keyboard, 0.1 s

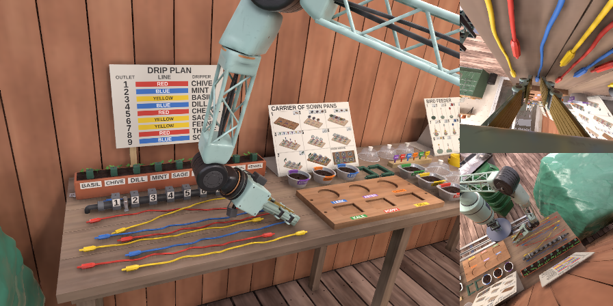R 221 574 891, 75 58 32, -39 0 92, 24. Base. Camera 602, 2 38 92, 100 -6 0

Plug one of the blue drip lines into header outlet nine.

> x24
